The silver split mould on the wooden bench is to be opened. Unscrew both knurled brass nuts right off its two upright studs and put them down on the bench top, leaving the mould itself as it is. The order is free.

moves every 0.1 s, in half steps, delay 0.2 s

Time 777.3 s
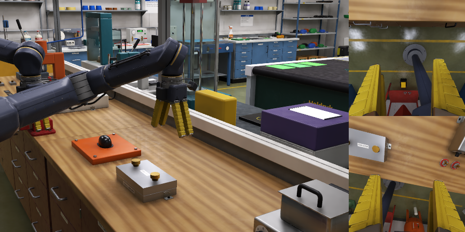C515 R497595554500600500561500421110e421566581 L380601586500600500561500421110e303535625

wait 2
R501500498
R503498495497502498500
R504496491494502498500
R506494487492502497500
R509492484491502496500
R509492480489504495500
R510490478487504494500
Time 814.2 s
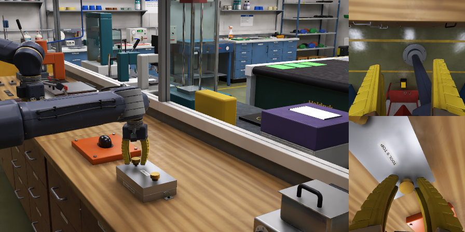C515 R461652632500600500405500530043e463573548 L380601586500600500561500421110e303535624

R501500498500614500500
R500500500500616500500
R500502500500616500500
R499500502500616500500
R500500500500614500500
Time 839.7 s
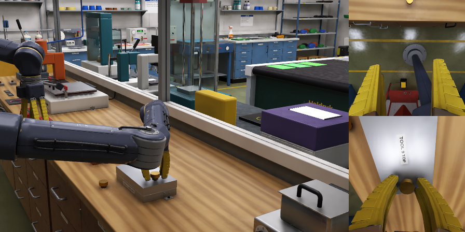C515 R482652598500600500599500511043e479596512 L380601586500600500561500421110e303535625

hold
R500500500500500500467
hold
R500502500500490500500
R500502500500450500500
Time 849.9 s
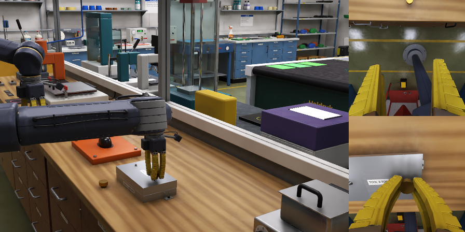C515 R482652598500600500539500408026e481572514 L380601586500600500561500421110e303535624

hold
hold
R500500500500508500500
R500498500500548500500
R500498500500592500500
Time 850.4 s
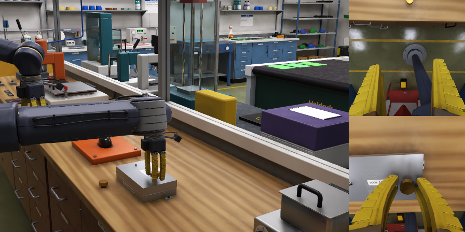C515 R482652598500600500536500407043e481572514 L380601586500600500561500421110e303535624

R500500500500612500500
R500500500500614500500
R500500500500614500500
R500500500500616500500
R500500500500616500500
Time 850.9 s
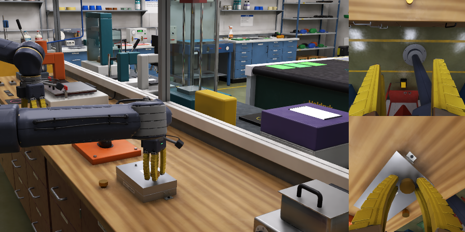C515 R482652598500600500443500418043e481576513 L380601586500600500561500421110e303535624

R500500500500616500500
R500500500500614500500
R500500500500614500500
R500500500500616500500
R500500500500616500500
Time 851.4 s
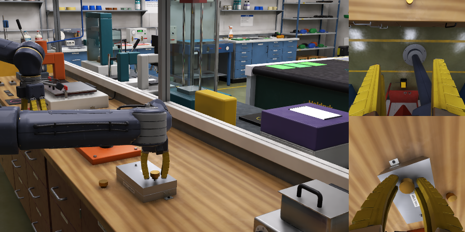C515 R482652598500600500401500511043e481580513 L380601586500600500561500421110e303535624

R500500500500616500500
R498500499500616500500
R500500500500614500500
R500502500500614500500
R499500502498616499500
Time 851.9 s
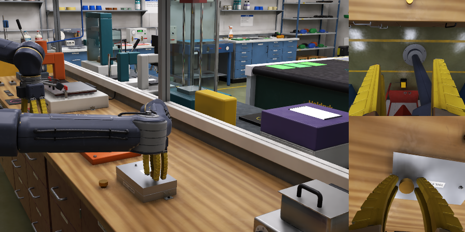C515 R482652598500600500464500593043e481585512 L380601586500600500561500421110e303535625

R499500502498616499500
R500500500500614500500e498512499
R500500500500614500500
R500500500500616500500
R500502500500616500500
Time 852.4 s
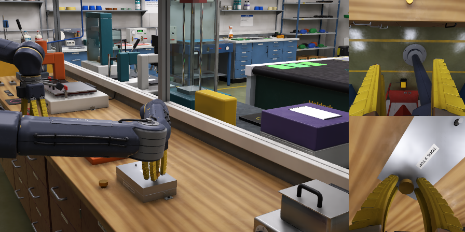C515 R482651598500600500565500576043e480589512 L380601586500600500561500421110e303535624

R501500498500614500500
R500500500500606500460
R500500500500568500460
R500500500500524500460
hold
